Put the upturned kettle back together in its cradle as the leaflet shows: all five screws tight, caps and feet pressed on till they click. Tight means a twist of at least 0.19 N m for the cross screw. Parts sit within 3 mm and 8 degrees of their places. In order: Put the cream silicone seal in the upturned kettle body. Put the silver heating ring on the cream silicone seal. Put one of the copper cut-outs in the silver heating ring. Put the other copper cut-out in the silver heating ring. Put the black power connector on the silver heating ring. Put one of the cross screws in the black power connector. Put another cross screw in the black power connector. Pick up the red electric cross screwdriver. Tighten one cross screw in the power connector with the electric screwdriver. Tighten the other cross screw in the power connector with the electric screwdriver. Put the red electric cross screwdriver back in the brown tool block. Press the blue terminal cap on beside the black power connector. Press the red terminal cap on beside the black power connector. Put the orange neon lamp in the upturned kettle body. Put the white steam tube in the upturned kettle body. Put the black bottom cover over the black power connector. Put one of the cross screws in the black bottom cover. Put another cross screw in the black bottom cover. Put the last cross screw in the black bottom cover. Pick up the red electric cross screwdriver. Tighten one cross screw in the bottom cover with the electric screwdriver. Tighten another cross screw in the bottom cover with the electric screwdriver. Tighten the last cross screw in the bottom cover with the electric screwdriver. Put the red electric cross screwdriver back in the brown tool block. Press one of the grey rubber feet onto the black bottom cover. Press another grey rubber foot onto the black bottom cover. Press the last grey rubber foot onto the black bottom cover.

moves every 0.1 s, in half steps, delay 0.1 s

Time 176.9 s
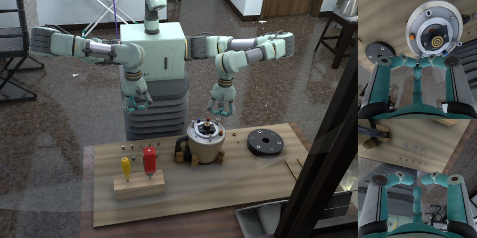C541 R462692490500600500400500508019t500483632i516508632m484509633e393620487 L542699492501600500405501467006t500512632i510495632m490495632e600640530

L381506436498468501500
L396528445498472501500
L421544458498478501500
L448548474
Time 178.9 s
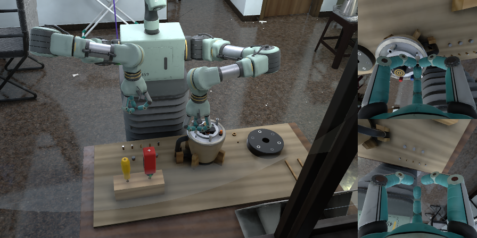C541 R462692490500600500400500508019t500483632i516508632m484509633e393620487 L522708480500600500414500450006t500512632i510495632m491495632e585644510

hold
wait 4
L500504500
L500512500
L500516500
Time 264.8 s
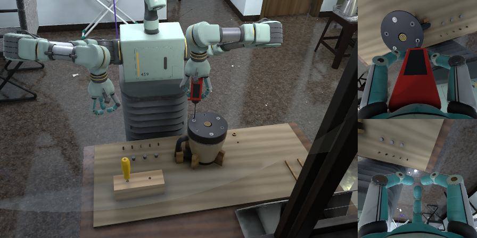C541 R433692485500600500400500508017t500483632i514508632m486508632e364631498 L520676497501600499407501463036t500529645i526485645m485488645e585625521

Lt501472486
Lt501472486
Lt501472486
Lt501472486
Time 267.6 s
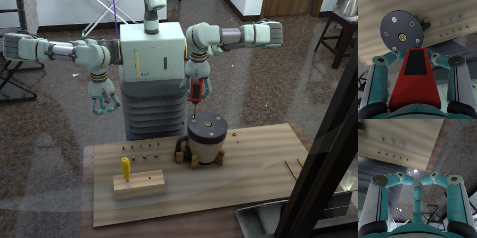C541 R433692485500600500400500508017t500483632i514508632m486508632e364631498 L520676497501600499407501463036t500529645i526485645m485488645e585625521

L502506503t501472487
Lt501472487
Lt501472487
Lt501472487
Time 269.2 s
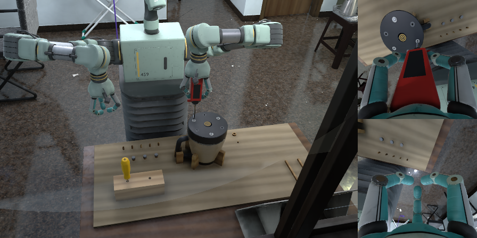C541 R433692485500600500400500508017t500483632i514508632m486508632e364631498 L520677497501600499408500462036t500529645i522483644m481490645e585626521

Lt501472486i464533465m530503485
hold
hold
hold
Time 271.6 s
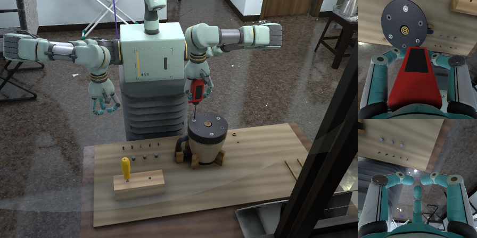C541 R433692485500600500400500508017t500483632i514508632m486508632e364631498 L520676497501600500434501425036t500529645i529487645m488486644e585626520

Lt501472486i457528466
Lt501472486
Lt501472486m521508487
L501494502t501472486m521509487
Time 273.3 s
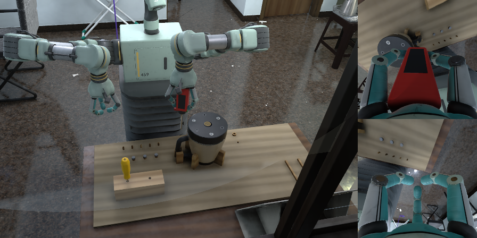C541 R433692485500600500400500508017t500483632i514508632m486508632e364631498 L505677477500600500402500478036t500529645i528486645m487487645e568624508

L455532448498552501500t502472486i457528464
L457532447498554501500t502472486
L457534447498554501500t502472486
L457534447498554501500t502472486i457527465
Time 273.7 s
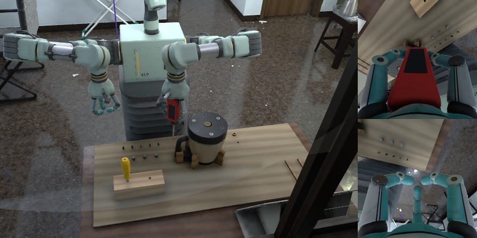C541 R432692485500600500400500508017t500483632i514508632m486508632e364631498 L498683468500600500400500507036t500529645i528486645m487487645e560627502

L457536447498554501500t502472486m522511486
L457536447497554502500t502472486i457527464
L457536447496552500500t502472486i456528463
L457538447496552500500t502472486
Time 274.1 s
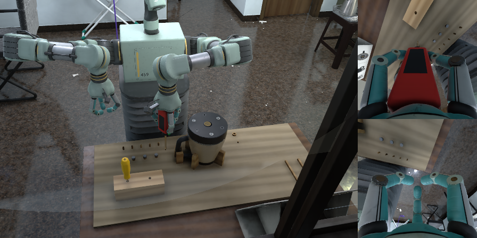C541 R432692485500600500400500508017t500483632i514508632m486508632e364631498 L492688460500600499405500532036t500529645i527486645m486487645e551631497

L457538447497552499500t502472486i457527464
L458540449498554501500t502472486
L458542449498552501500t502472486
L461540454498548501500t502472486i457528463m522512486
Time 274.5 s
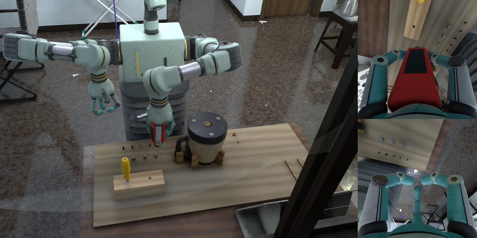C541 R432692485500600500400500508017t500483632i514508632m486508632e364631498 L485695451500600499418500557036t500529645i527485645m486487645e542636493

L467538459498542501500t502472486
L476532470497532499500t502472486
L484524479498522501500t502472486i457528464m523511486
L492514491498512501500t502472486
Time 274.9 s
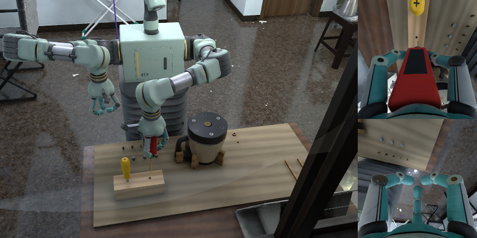C541 R432692485500600500400500508017t500483632i514508632m486508632e364631498 L479702444499600499433501574036t500529645i526485645m486488645e535640490

L498506497498506501500t502472486
Lt502472486
Lt502472486
Lt502472486
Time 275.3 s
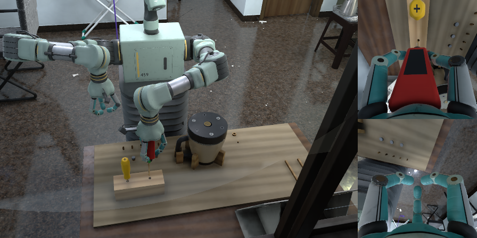C541 R432692485500600500400500508017t500483632i514508632m486508632e364631498 L479704443499600498435501576036t500529645i526485645m485488645e534641490

Lt502472486
Lt502472486
Lt502472486
Lt502472486
Lt502472486
Lt502472486
Lt502472486
Lt502472486
Lt502472486
Lt502472486
L502494503t502472486
Lt502472486
Lt502472486
Lt502472486
Lt502472486
Lt502472486
Lt502472486
Lt502472486
Lt502472486
Lt502472486
Lt501472486
Lt501472486
Lt501472486
Lt501472486
Lt501472486
Lt501472486
L503502505t501472486
L505514504502500499500t501472486
L506532506t501472486m524510486
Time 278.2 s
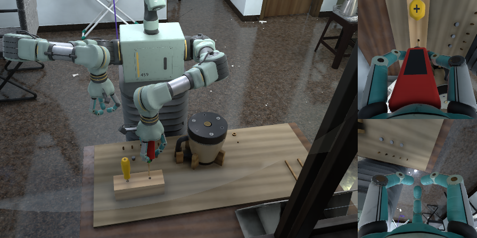C541 R432692485500600500400500508017t500483632i514508632m486508632e364631498 L479704444499600498435501576036t500529645i526485645m485488645e534641490

L505546504t501472486
L503554505t501472486i458529464
L502558503t501472486
L502558503t501472486
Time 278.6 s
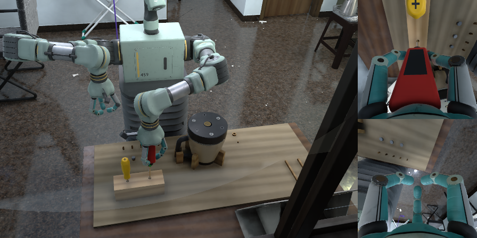C541 R432692485500600500400500508017t500483632i514508632m486508632e364631498 L479711444500600499435500576036t500529645i526485645m485488645e535646489

L502554503t501472486
L502548503t501472486
L502536503t501472486
L502526503t501472486
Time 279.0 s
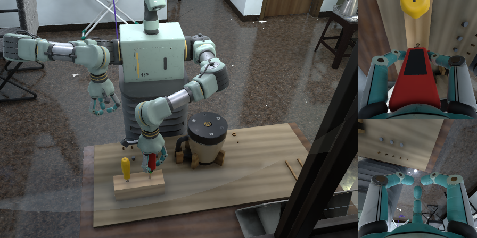C541 R432692485500600500400500508017t500483632i514508632m486508632e364631498 L479721444499600499435500576036t500529645i526485645m485488645e535652487

Lt501472486
Lt501472486
Lt501472486
Lt501472486
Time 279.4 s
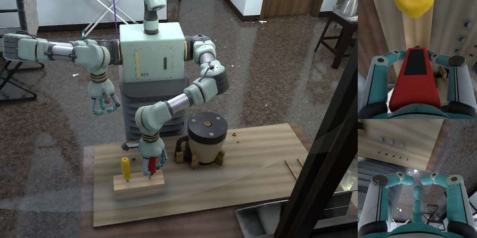C541 R432692485500600500400500508017t500483632i514508632m486508632e364631498 L479723444499600499435500576036t500529645i526485645m485488645e535653487

Lt501471486
Lt501471486
Lt501485495i475517487m513505494
Lt500501500i499500500m501500500
Lt500501500i501500500m499499500
Lt500502500i502499500m498498500
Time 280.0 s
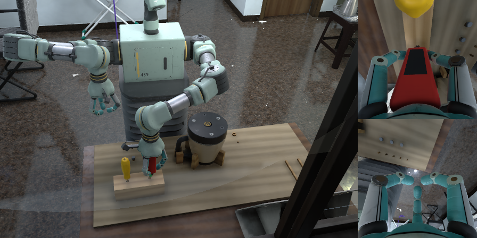C541 R432692485500600500400500508017t500483632i514508632m486508632e364631498 L479723444499600499435500576041t500531645i528483646m483487646e535653487

Lt500503500i502499500m497498500
Lt500508500i506497500m489495500
Lt500514500i511494500m481491500
Lt500510501i508496501
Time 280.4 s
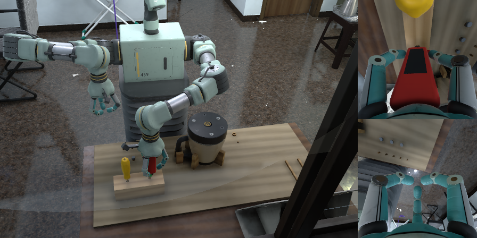C541 R432692485500600500400500508017t500483632i514508632m486508632e364631498 L479723444499600499435500576057t500540645i534480646m474482646e535653487

Lt500504501m489495500
hold
R506506501500502500500t500491500i507505500m492504500 Lm497500500
R513522501500504500500t500488500i511506500m489506500 L502496503
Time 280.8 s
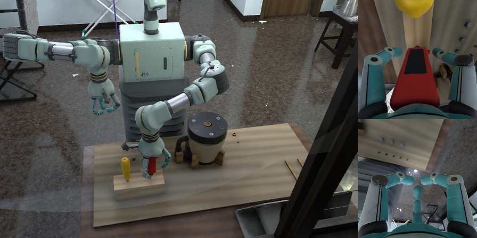C541 R433692485500600500400500508021t500481632i516509632m485509632e364631498 L479723444499600499435500576071t500544646i538478647m463478646e535653487

R526550500500508500500 L501494502
R539580499500512500500
R552604496500516500500e550544437 L501486502
R558620494500518500500 L502468503
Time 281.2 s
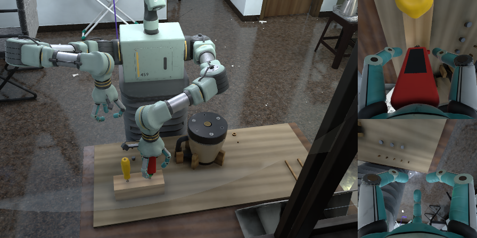C541 R437702484500600500401500514041t500471632i525514632m476514632e368636492 L479722444499600499435500576072t500544646i538478647m462478646e535653487

R561626495500520500500 L502440503
R560630498499520498500 L502406503
R560630498497520499500 L502380503
R558630499497520499500 L500362504
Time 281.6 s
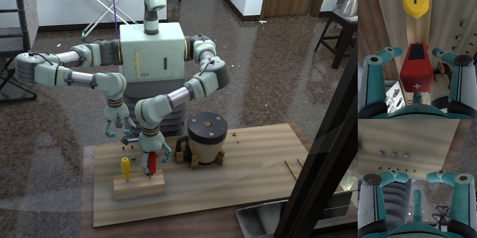C541 R446722483500600500403500524042t500471632i525514632m475514632e379646481 L480711444499600499435501576072t500544646i538478647m462478646e535645489

R556622498499518498500 L518370510
R548610498499516498500 L551394520
R537590498 L589428532
R526568500499508498500 L619458538
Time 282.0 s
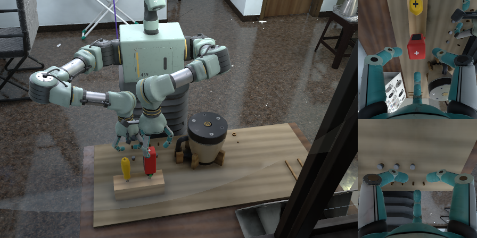C541 R454741483500600500406500533042t500471632i525514632m475514632e389659474 L485694446499600499435501576072t500544646i538478647m462478646e539634493

R517544501 L635478545
L640488546502500499500e631496538
R504508502 L641492548
R501500502498500501500 L641494548
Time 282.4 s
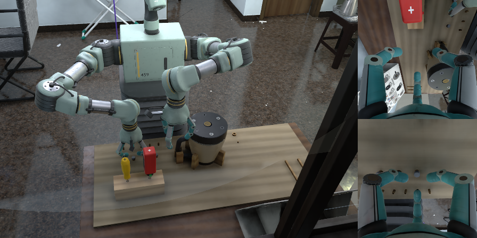C541 R456746482500600500406500535042t500471632i525514632m475514632e391664473 L506691452499600499435501576072t500544646i538478647m462478646e559631500

R499500503 L641498548
L640498546
L640498546
L640498546
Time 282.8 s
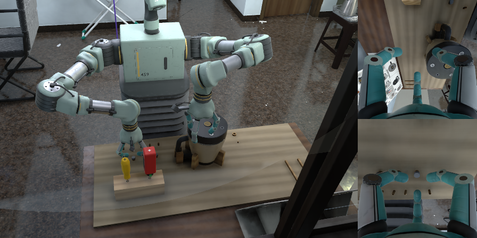C541 R456747482500600500406500535042t500471632i525514632m475514632e391664473 L530691461499600499435500576072t500544646i538478647m462478646e578632510

L641500548
L639498547
L639500547
L639498547
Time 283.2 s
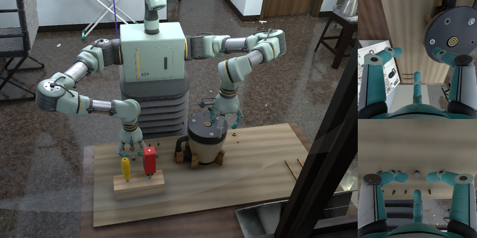C541 R456747483500600500406500535042t500471632i525514632m475514632e391664473 L549691467499600499435500576072t500544646i538478647m462478646e593633524

L639500547
L636500547502500499500
L627500543
L613500537
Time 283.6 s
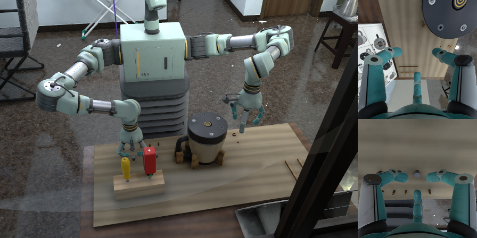C541 R456747483500600500406500535042t500471632i525514632m475514632e391664473 L573691475499600500435500576072t500544646i538478647m462478646e603636538

L591500532
L567500524
L543498515
L523498509
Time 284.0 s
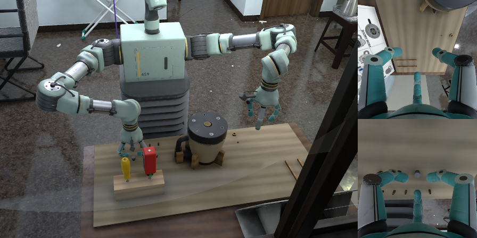C541 R456747483500600500406500535042t500471632i525514632m475514632e391664473 L583692479499600500435500576072t500544646i538478647m462478646e608638545

hold
hold
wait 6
R496498500 L494496502
L493496500
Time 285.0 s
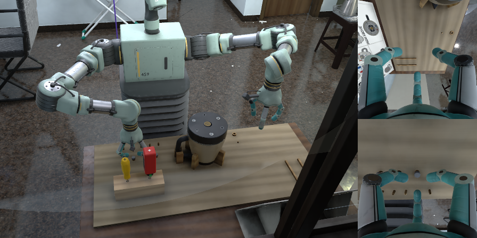C541 R456747482500600500406500535042t500471632i525514632m475514632e391664473 L585692479500600500435500576072t500544646i538478647m462478646e608638546

hold
L496496500
hold
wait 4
R499518503t500506500i496498500m504498500
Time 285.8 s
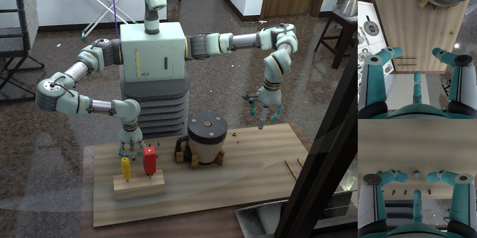C541 R456747482500600500406500535042t500471632i525514632m475514632e391664473 L584692479500600500435500576072t500544646i538478647m462478646e608638546

R500538504
R500550504t500505500i496498500m504498500
R499546503t500503500i496498500m504497500
R499530503i496498500m504497500
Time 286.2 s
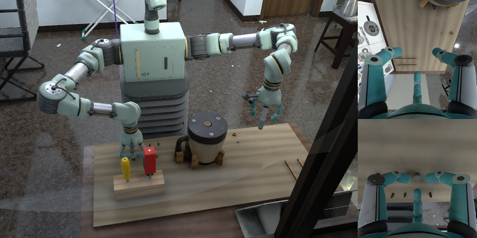C541 R456753483499600500406500535031t500478632i521512632m480512632e392668473 L584692479500600500435500576072t500544646i538478647m462478646e608638546

Rt500502500i496498500m504497500
Rt500503500i496498500m504498500
R498500501t500503500i496498500m504498500
Rt500504500i496498500m504498500
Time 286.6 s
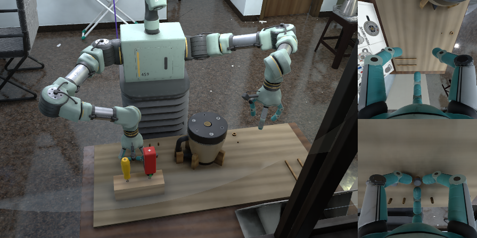C541 R456755483500600500406500535022t500480632i517510632m484509632e392670473 L584692479500600500435500576072t500544646i538478647m462478646e608638546

Rt500504500i496498500m504498500
Rt500504500i496498500m504498500
Rt500504500i496498500m504498500
Rt500504500i498499500m501500500
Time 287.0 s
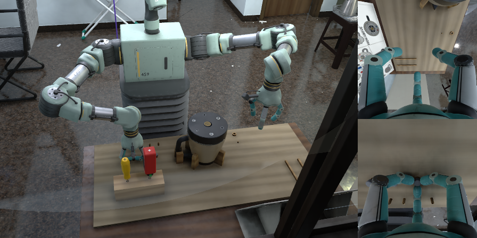C541 R456755483500600500406500535012t500485633i512507633m488507633e392670473 L584692479500600500435500576072t500544646i538478647m462478646e608638546

Rt500500499i499499499m501499499
Rt500502497i495497496m505497496
Rt500505496i491495493m510494493
Rt500507495i489494492m511494492
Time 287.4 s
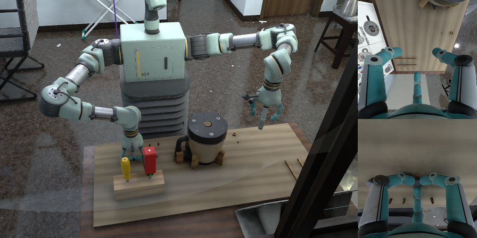C541 R456755483500600500406500535011t500486632i512507632m489506632e392670473 L584692479500600500435500576072t500544646i538478647m462478646e608638546

Rt500507496
R498494501
R498482501
R501464502
